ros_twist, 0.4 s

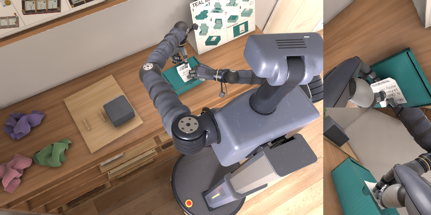R 468 -4 72, 51 43 -74, 34 69 64, 0, tips 9 52 120, 16 56 126, 7 44 69, -10 41 62, -22 40 56. L 537 6 99, -67 -12 -73, -67 -33 67, 10, tips 15 -28 124, 16 -62 127, 6 -44 68, -10 -42 59, -22 -40 53. Base. Camera -151 394 1171, 41 -15 -90, -37 -93 -1

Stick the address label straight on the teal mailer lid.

right_twist: {linear: {x: -0.001, y: 0.000, z: 0.001}, angular: {x: 0.00, y: 0.00, z: 0.00}}
right_gripper: {position: 0.000}
right_thumb: {thumb_x: 0.000, thumb_y: 0.000, thumb_z: 0.000}
right_index: {index_x: 0.000, index_y: 0.000, index_z: 0.000}
right_middle: {middle_x: 0.000, middle_y: 0.000, middle_z: 0.000}
right_ring: {ring_x: 0.000, ring_y: 0.000, ring_z: 0.000}
right_little: {little_x: 0.000, little_y: 0.000, little_z: 0.000}
left_twist: {linear: {x: 0.000, y: 0.000, z: 0.000}, angular: {x: 0.00, y: 0.00, z: 0.00}}
left_gripper: {position: 0.014}
left_thumb: {thumb_x: 0.001, thumb_y: -0.004, thumb_z: 0.000}
left_index: {index_x: -0.002, index_y: -0.008, index_z: -0.002}
left_middle: {middle_x: 0.000, middle_y: 0.001, middle_z: 0.004}
left_ring: {ring_x: 0.000, ring_y: 0.005, ring_z: 0.008}
left_little: {little_x: 0.002, little_y: 0.002, little_z: 0.008}
cmd_vel: {linear: {x: 0.000, y: 0.000}, angular: {z: 0.000}}
